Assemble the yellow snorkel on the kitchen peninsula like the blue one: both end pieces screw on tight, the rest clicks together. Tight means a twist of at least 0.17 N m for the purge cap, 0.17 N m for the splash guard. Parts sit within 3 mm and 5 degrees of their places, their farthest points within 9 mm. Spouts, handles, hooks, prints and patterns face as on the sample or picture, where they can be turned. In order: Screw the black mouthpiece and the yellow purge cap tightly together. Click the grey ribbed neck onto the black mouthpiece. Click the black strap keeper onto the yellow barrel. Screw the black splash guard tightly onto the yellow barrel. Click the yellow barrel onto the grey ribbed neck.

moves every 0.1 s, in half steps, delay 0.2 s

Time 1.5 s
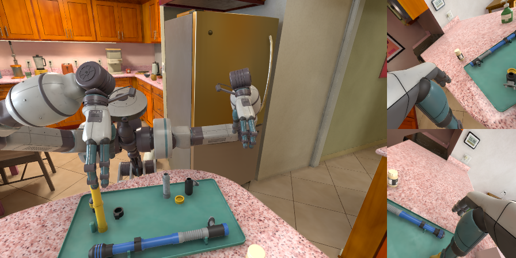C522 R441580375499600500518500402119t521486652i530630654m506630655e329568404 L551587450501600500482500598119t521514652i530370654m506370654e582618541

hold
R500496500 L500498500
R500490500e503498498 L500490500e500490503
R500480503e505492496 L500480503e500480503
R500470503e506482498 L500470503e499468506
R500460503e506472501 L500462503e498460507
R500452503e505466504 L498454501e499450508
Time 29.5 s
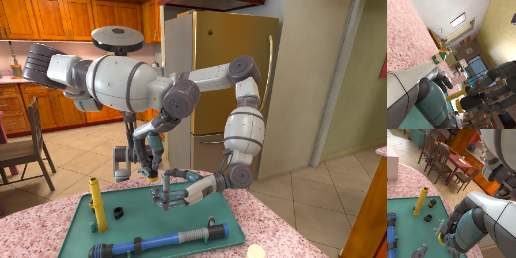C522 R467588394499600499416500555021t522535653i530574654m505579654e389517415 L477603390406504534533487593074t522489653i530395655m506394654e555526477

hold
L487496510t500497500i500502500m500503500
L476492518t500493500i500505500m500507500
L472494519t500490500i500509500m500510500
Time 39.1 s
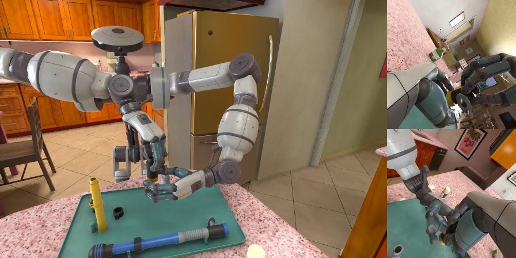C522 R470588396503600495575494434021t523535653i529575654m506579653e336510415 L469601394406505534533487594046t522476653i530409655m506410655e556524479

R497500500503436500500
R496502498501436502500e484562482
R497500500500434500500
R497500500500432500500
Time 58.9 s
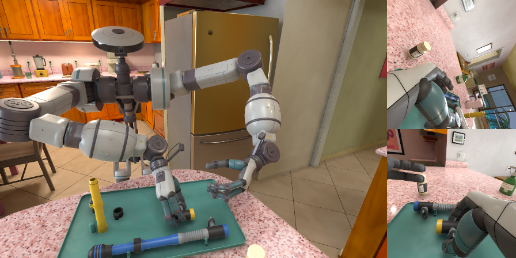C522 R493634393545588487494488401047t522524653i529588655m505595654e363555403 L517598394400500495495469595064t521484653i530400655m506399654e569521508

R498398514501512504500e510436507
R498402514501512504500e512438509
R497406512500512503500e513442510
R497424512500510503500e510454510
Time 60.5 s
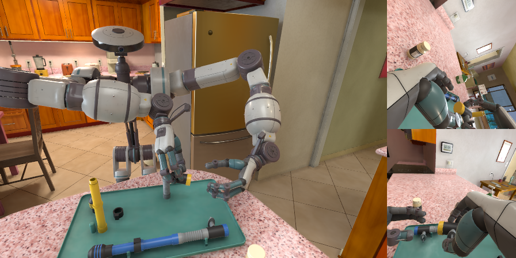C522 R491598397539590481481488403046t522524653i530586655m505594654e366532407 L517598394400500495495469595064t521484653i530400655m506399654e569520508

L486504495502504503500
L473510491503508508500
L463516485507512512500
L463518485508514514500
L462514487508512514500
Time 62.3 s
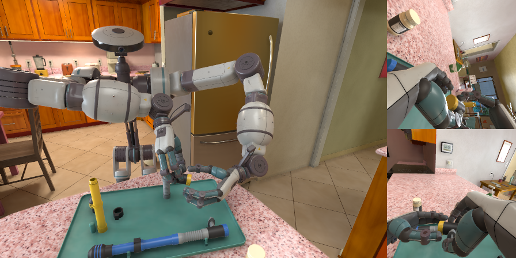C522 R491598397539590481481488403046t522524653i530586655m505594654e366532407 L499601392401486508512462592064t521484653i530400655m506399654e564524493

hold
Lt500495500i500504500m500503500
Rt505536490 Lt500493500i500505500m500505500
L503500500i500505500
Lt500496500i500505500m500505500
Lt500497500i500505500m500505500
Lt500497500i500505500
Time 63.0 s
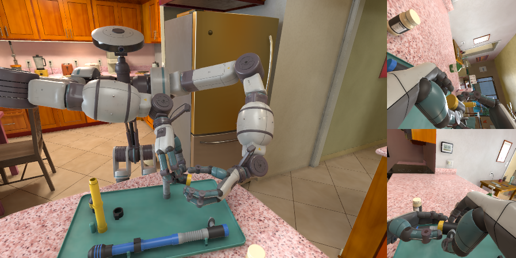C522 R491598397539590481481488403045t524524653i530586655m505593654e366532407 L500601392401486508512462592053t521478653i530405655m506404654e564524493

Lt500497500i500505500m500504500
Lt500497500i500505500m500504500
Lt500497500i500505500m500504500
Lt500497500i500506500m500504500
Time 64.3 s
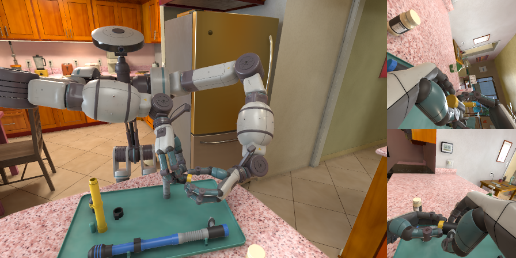C522 R491598397539590481481488403045t524524653i530586655m505593654e366532407 L500601392401486508512462592033t521471653i530418654m506418654e564524493

Lt503470491i499519494m500510496
Rt501536490 Li499519494
Lt503471491i499520494m501511497
hold
Lt502470491
L500500500493498500500
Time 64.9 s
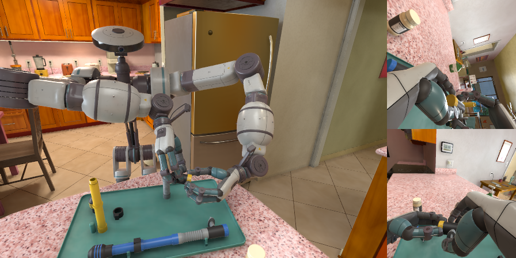C522 R491598397539590481481488403045t523524653i530586655m505594654e366532407 L500601392401486508512462592027t522468653i530421654m506419654e564524493

L500500500488498501500
L501500502481496502500t503468490i499520493m500510496
L503498500478496501500t503467489
L501500502477496503500i499521492
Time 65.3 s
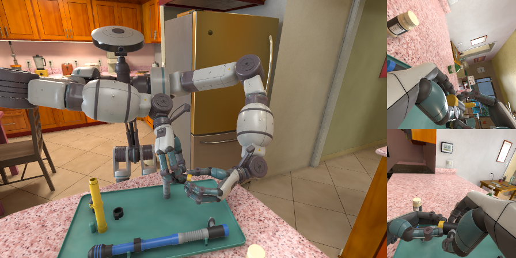C522 R491598397539590481481487403045t523524653i530586655m505594654e366532407 L500601392401486508512467594027t522468653i530421654m506420654e565526494

L500500500475496504500t501467489
L500500500474496502500
L502500499476496501500
L503498500481498502500t497467489
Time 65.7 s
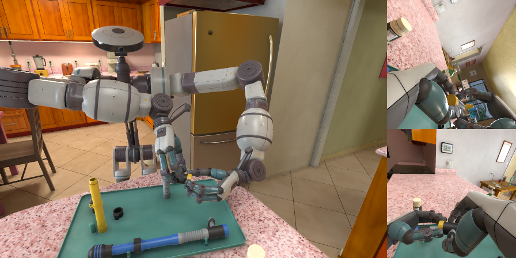C522 R491598397539590480481487403046t522524653i530586655m506594654e366532407 L500601392401486507510484598026t525468653i530421654m505422654e568532496

R500500500500500500500 L500500500500500500500
Lt494468489
hold
R498500501
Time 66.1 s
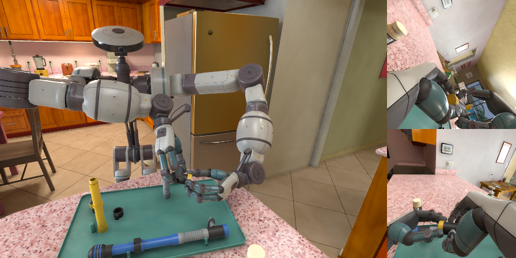C522 R491598397539590479481486403046t522524653i531586655m506594654e366532407 L500601392401486507509490599026t527467653i530420654m505422653e569535497

hold
Rt503535491i498478494m501487497 Lt494468489i499522492
Rt501517497i499489498m501494499
R498498501t500499500i501500500m500499500
Ri501500500m500501500
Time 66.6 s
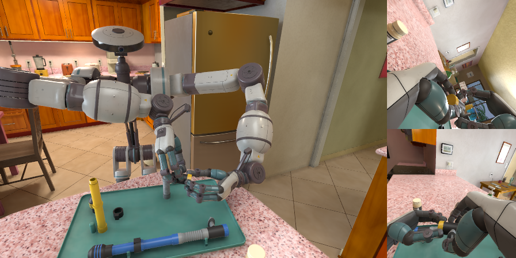C522 R491598397539590479481486403046t522524653i530586655m506594655e366531407 L500601392401486507509489599026t526467653i529420654m505422653e568534496

Ri500501500 Lt493468489
Rt500501500m500501500
R500498500t500501500i500501500
Rt500497499i500506499m500504499
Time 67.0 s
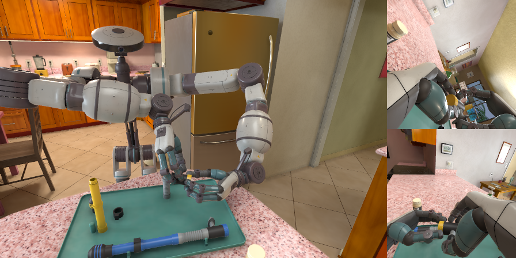C522 R491598397539590480481486403051t522520653i531588655m506597655e366531407 L500600392401486507509489599026t520467653i529421654m505420654e568534497

Rt499494499i500511499m500508499 Lt502469489m502512495
Rt499491499i500514500m500512499
R498498501t499488500i499514501m500511500 Lt506469489m502514495
R500500503i499510500m500508500
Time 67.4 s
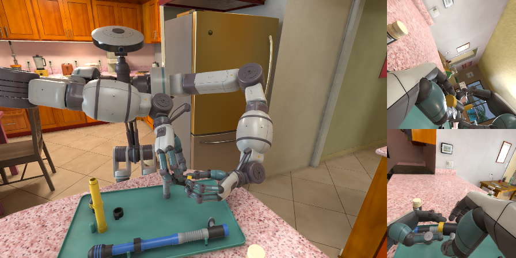C522 R491597397539590480481487403062t522516653i530595654m506602654e366531407 L500601392401486507509490599027t514467652i530422654m505418654e568535497

R501500504t500496501m500503501 Lt509468489i500517493
R502502506m500500501 Lt509471492i500515495m500512496
R500500507i500501500m500498500 Lt509478495i499511497m500510497
R495486509t500501500m500497500
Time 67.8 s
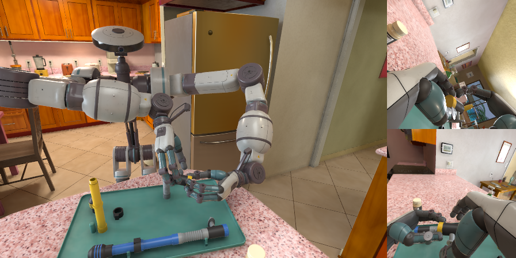C522 R491597398539590480481487403083t521506653i530607654m506612655e366531407 L500601392401486507509490599026t514467652i530424653m506418654e568535496

R484462512 Lt507477494i499512496
R476448511495494496500e462470504
R473454508490482490500e440476504
R475466504485474487500
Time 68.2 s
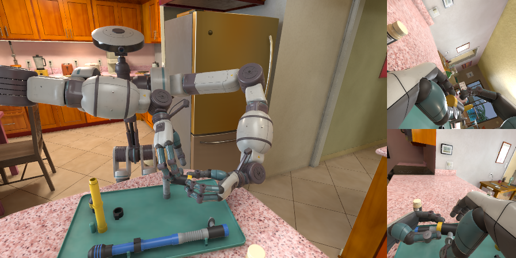C522 R489593400539590480481486403080t521507653i530608654m506609655e365530407 L500601392401486507509490599027t519468653i530422654m506419654e568535497

R479474499483470485500
R482482496482468483500 L499496498504500505500
R485486494481466482500e414524500 L500488500510502510500
R484486492481466482500 L500480500516504518500
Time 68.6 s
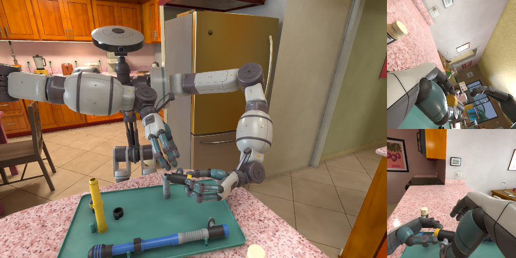C522 R485585400551583479497477403080t521508653i530608654m506609655e351527407 L500600392401486507509490599027t520468653i531422654m506419654e568535496

R482484493481468482500 L500476500521506524500
R481484492481468482500 L497476500524506527500
R484486489481468482500e419542512 L497478500525506529500t505475493i499515495
R483486485481468482500e420546514 L497478500525506529500t505471492i498517494m501510497
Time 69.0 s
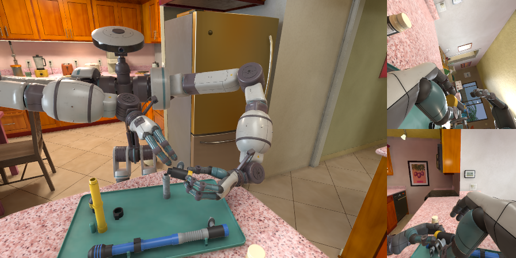C522 R483582399565574481515463408080t521508653i530608654m506609655e335533408 L500596392404472508514479597027t520468653i531422654m506419654e568534496

R483484485481466482500e422552517 L500476500525506529500t505468490i498519493
R479488483482466483500e424564516 L498482501521506524500t505467489i499520492m501511496
R480482480483468481500e431564518 L498480501516504518500
R480484480485472484500e443562518 L498486501511502511500
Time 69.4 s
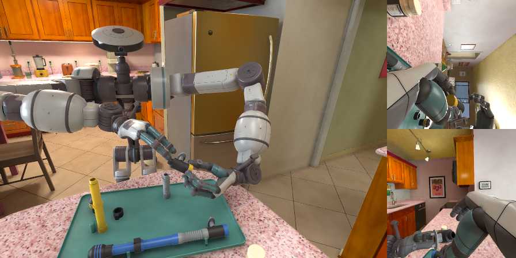C522 R480578397576563488530449420080t521508653i530608654m506609655e319541410 L500591392412453505523466591027t521468653i530422654m506419654e567534495

R482486483487478487500e458554515
R489492489494486492500
hold
hold
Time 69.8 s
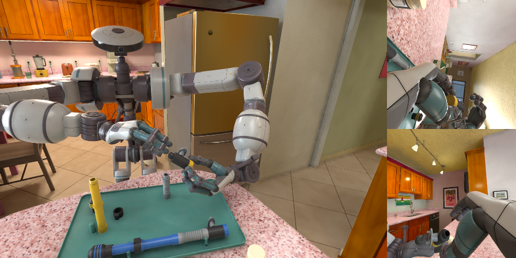C522 R476574395583555496538438432080t521508653i530608654m506609655e308552414 L499588392416446502527462588026t521468653i531423654m506419654e568533496

R502500499499500498500
hold
hold
hold
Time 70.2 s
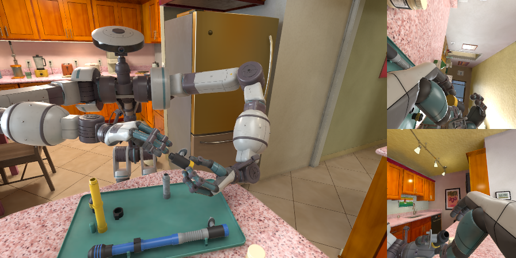C522 R476574394584554498539437433080t521508653i530608654m506609655e306554414 L500588392416446502527462588026t521468653i531423654m506419654e568533495

hold
R510508503493496500500t500501500i500497500m500498500
R521514504487490500500t500504500i500494500m500495500
R526520505483486501500
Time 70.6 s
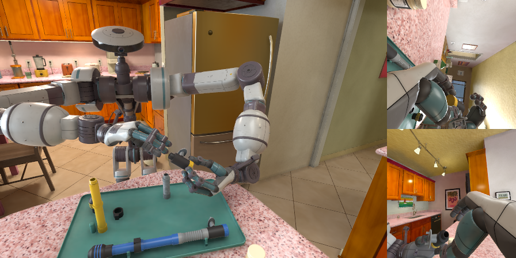C522 R476574394584554497539436433080t521508653i530608654m506609655e306555414 L500588392416447503527462588026t521468653i531423654m506419654e568533495

R527518502483486501500t500504500i500495500m500495500
R527516502484488502500t500504500i500495500m500495500
R526516500488490501500t500504500i500495500m500495500
R526516500493494500500t500504500i500495500m500495500 Lt506467489i498519493
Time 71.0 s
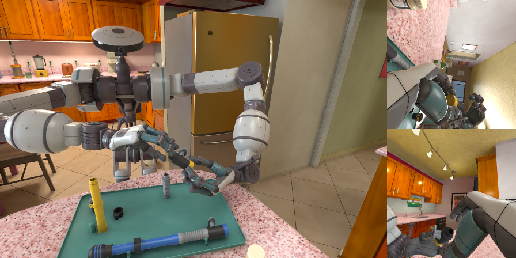C522 R482578395584554499545429445070t522511653i530602654m506603655e310561413 L500588392416447503527462588026t521468653i531423654m506419654e568533495

R524516499t500504500i500495500m500494500
R517510499t500504500i500495500m500494500
Rt500504500i500495500m500494500e506500498
Rt500504500i500495500m500494500
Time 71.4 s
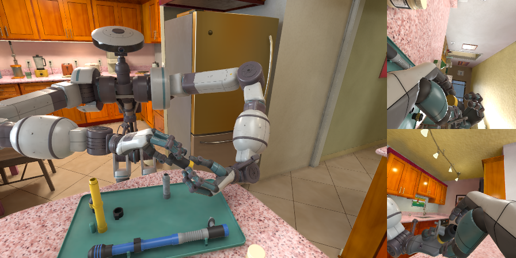C522 R487581395584555499547428450059t522516653i529595654m506596655e314565411 L500588392416447503527462588026t522468653i530422654m506420654e568533495

Rt500504500i500495500m500494500
Rt500505500i500495500m500494500
Rt500505500i500495500m500494500
Rt500505500i500495500m500494500
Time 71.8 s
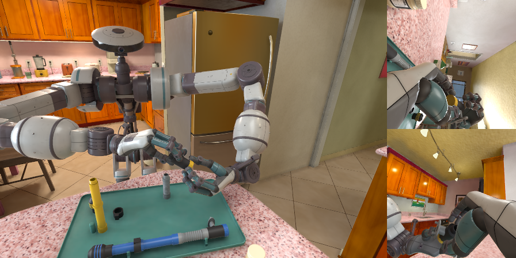C522 R487581395584555499547427450049t522520653i529590654m506590655e315565411 L500588392416447503527462588026t523468653i530422654m506420654e568533495

Rt500505500i500495500m500494500
Rt500505500i500495500m500494500
Rt500505500i500495500m500494500
Rt500505500i500495500m500494500
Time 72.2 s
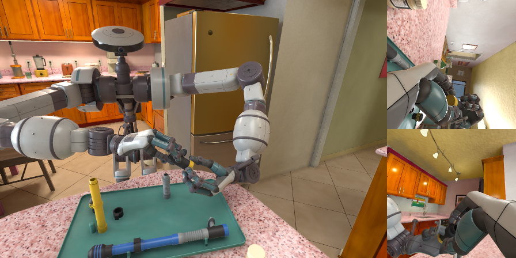C522 R487581395584555499547428450035t522526653i529583654m506582655e315565411 L500588392416447503527462588026t523468653i530422654m506420654e568533495

Rt499506500i500495500m500494500
Rt499501500i500495500m500500499 Lt503467489
Rt500507498i500497499m500496498
Rt502521494i500489496m500492496
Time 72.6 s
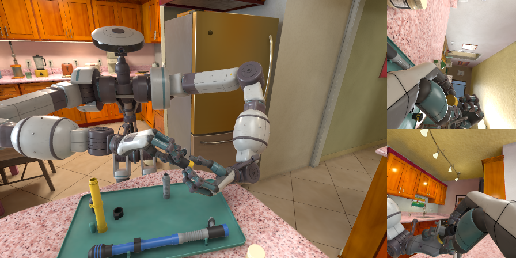C522 R487581395584555499547427450027t522530654i529578655m506577656e315565411 L500588392415447503527462588026t523468653i530422654m506420654e568533495

Rt503528492i500486494m500490496
Rt502526493i500485495m501490496 Lt503474492i499515495m500508497
Lt501491498i500505498m500503499
Rm501490496 L503500500t500501500i500499500m500499500
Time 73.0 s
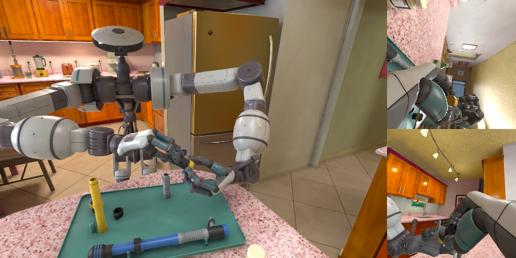C522 R487581395584555499547427450024t522533653i530577654m505577655e315565411 L500588392416447503527462588026t522468653i530422654m506420654e568533495

hold
hold
Lt501500500i500499500m500499500
Lt500502500i500497500m500497500
L500502500t500506500i500491500m500493500
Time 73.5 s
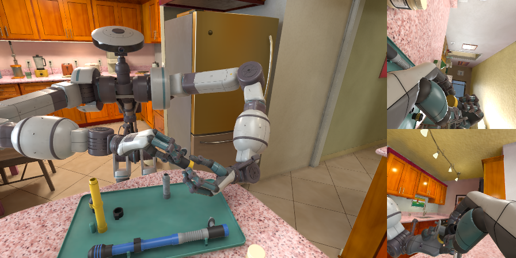C522 R487581395584555499547427450024t522533653i530577654m505577655e315565411 L500588392416447503527462588031t522470653i530420654m506418654e568533496

L504504499t500509500i500487500m500489500
L522514499t500510500i500487500m500488500
L542526495499500498500t500510500i500488500m500489500
L560542476491498492500t500506500m500493500e484514459
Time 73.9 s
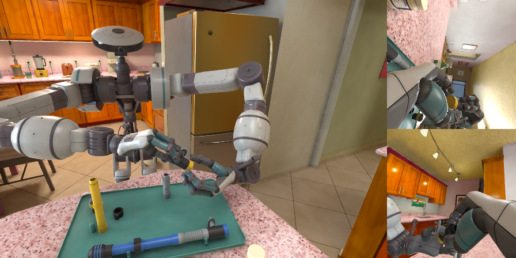C522 R487581395584555499547427450024t522533653i530577654m505577655e315565411 L501588392416446503527462588047t522477653i530410654m506409654e568533495

R498502501500502500500 L562546450484498482500e467512427
R482514509503510508500 L527532411476496473500e453510410
R462530519507522515500 L484518384473494465500
R444542533511540527500t502526492i499484494m501489496e490418503 L448502383468492459500
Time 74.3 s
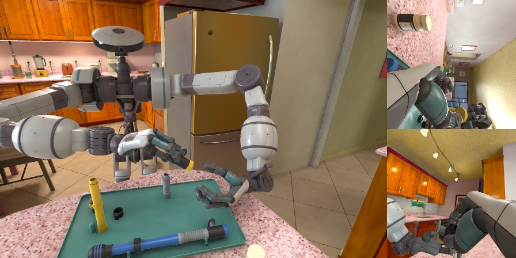C522 R487582395583555498547428449024t522533653i530577654m505577655e315565411 L512597385411454505523466591063t522484653i530401654m506400654e565536488

R433558544517552538500t503530490i499482493m501488495 L428502404469488453500e465492451
R432560550523558546500t503533489i499479492m501487495 L405500442468484449500
R437556546525560549500t503534488m501486495 L390498479471480449500
R442558542528558549500e586416484 L379502510476482453500
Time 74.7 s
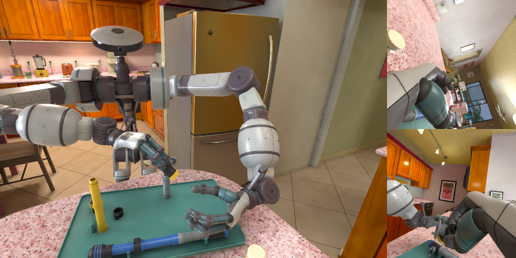C522 R476590400572568485543440433023t522533653i530577654m506576655e314551411 L503600365402479508512480597063t522484653i530401654m506400654e555536472

R442558537531556550500e595430485 L381504526484484459500
R438562535534552547500e587452488 L401504529490488470500
R436566534536550543500e575476490 L429500522493492480500
R440578531539548541500e569494487 L463502514497496490500
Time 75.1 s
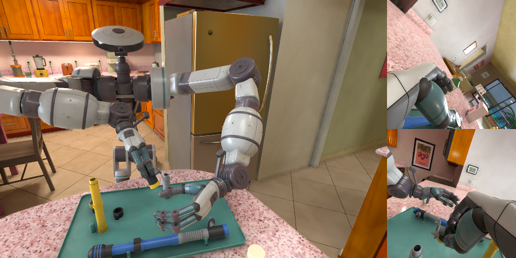C522 R461605409534592479523470408023t522533653i530577654m506576655e327536409 L477602365401514496495497600063t522484653i530401654m506400654e556528476

R451584525538544536500e564500488
R471574515531530527500e549508492 L499498498
R486558505518518517500e532518493
R496534501509508508500t503531490i499480493m501487494e518518494
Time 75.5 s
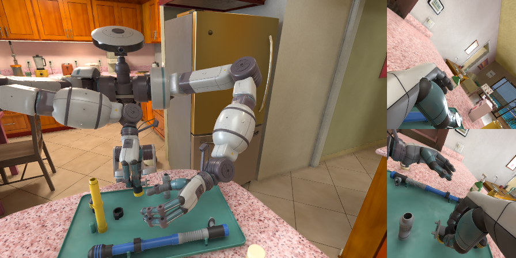C522 R447621415506600497497498400023t522533653i530577654m506576655e340534407 L471602367402520493492499600063t522484653i530401654m506400654e558527480

Rt502525493i500484495m501489495e508508497
R500500500t502524493i500485495
hold
hold
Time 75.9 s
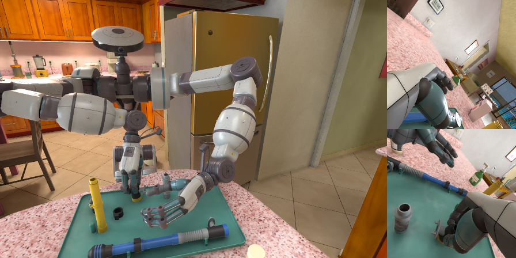C522 R446627416501600503492503400023t522533653i530577654m506576655e344537406 L470602367402520493492499600063t522484653i530401654m506400654e558527480

hold
R502500499 L502500499
L502500499
L502500499
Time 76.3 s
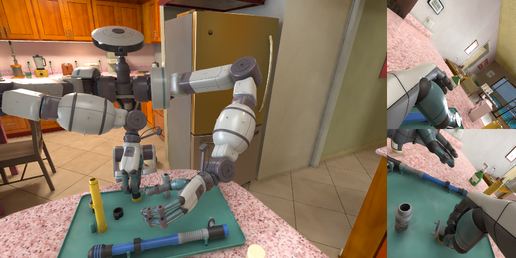C522 R446627416501600503492503400023t523533653i530577654m506576655e344537406 L471602367402520493492499600063t522484653i530401654m506400654e558527480

hold
hold
R502502499t501513497i499492498m500495498
R502504499t500501500i500499500m500499500
R500508500t500499500i500501500m500501500
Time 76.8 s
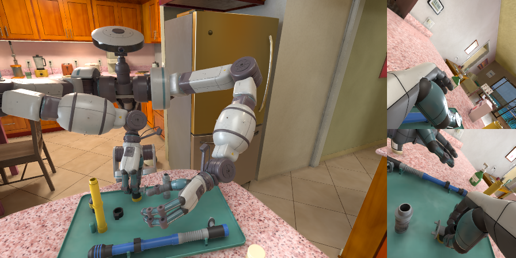C522 R446627416501600503492503400023t523533653i530577654m506576655e344537406 L471602367402520493493499600063t522484653i530401654m506400654e558527479

R500510500
Rt500500499i500501500m500501500
Ri500501500m500501500
Rt500496500i500506500m500505500
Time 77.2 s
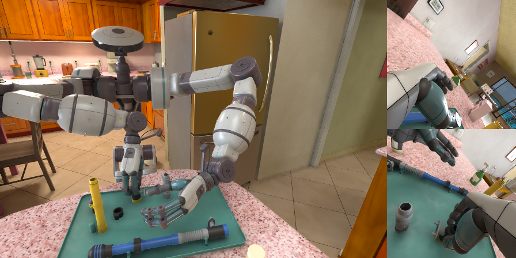C522 R447628415501600503492503400028t523530653i531578655m506578655e344538405 L471602367402520493492499600063t522484653i530401654m506400654e558527479

Rt499494500i500511500m500512499
Ri499508500
Rt499499500m500506499
R498500501t499502500m500501500
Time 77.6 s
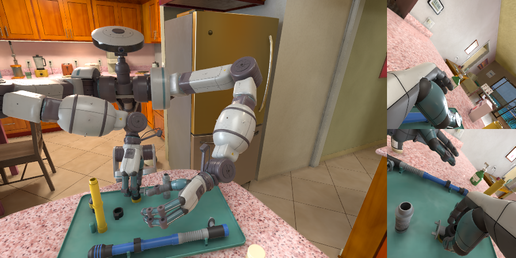C522 R447629415501600503492503400039t522526653i531586655m506586655e345538405 L471602367402520493492499600063t522484653i530401654m506400654e558527479

Rt500503500m500498500 L498498501
R498500501
Rt500502500m500499500
hold
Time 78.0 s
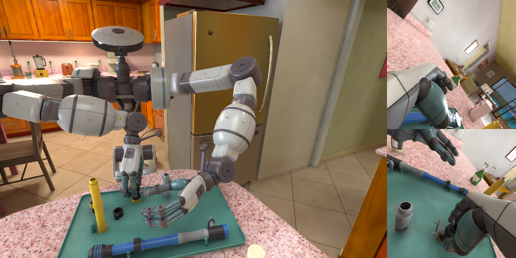C522 R446629416501600503492503400041t521527653i530588655m506588655e344538405 L471602367402520493493499600063t522484653i530401654m506400654e558527479

hold
R500474500t500496500i500504500m500504500
R503448500500498500500t500493500i500506500m500507500e490464507
R512422503499490498500e491446512
R528416506500480500500e497444512
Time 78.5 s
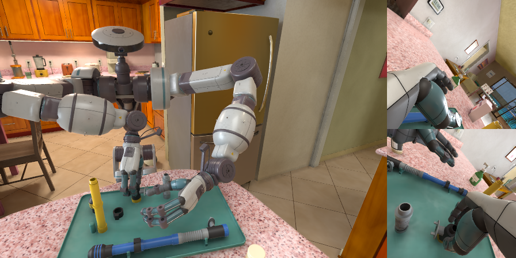C522 R446625416501600503492503400042t521527653i530590655m506589655e344538405 L471602367402520493492499600063t522484653i530401654m506400654e558527480

R554428511498470501500e516458508
R578446513497464500500e539470505
R591464516497460500500e550480502
R591472516500460500500e547490499
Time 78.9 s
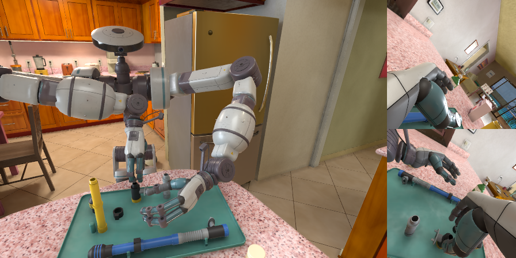C522 R454610417500600502508502400052t521522653i530594655m506595655e344527408 L470601367402520493493500600063t522484653i530401654m506400654e558527480

R585480515499462498500e543496500
R575492515499464498500e536504498
R549516511498472497500e522516496
R524536504500482497500e510526493
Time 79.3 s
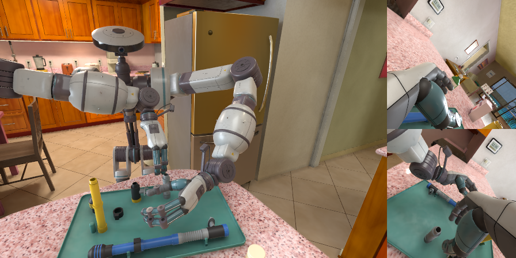C522 R472605420499600501535501406052t521522653i530594655m506595655e355524408 L471602367402520493493499600063t522484653i530401654m506400654e558527479

R506532501500492497500e498522494
R500512497
hold
hold
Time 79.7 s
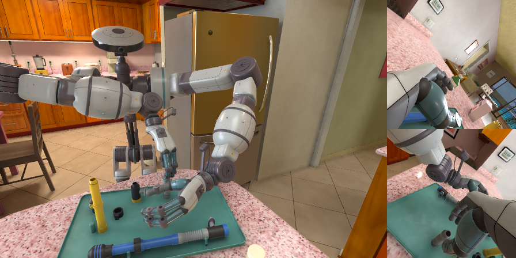C522 R477610422500600500545500411052t521522653i530594655m506595655e358528407 L471602367402520493492499600063t522484653i530401654m506400654e558527480

hold
hold
R500514500t500504500i500496500m500496500
R498528501498500501500t500506500i500495500m500495500
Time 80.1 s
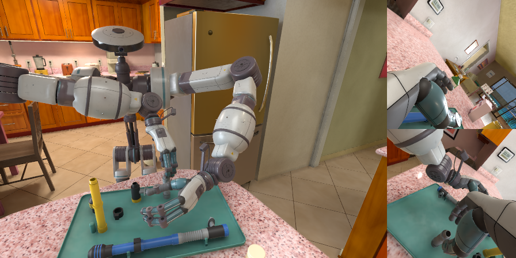C522 R477610422500600500545500411052t521522653i530594655m506595655e358528407 L471602367402520493492499600063t522484653i530401654m506400654e558527480

R498536501i500495500m500495500
R500534500t500504500i500495500m500495500
R500532500t500503500i500495500m500495500
R500530500t500503500i500494500m500495500
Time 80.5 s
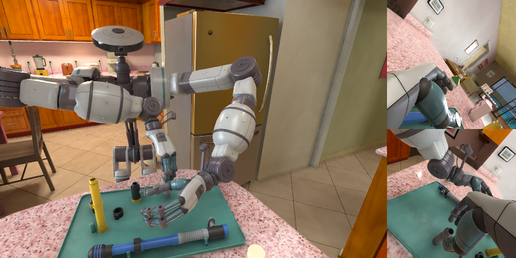C522 R476615422500600500545500411042t522527653i530589655m506590654e359530406 L471602367402520493492499600063t522484653i530401654m506400654e558527479

R500518500t500503500i500494500m500495500
R500508500t500503500i500494500m500495500
R500500500t500504500i500494500m500495500e501494502
Ri500494500m500495500e501494502
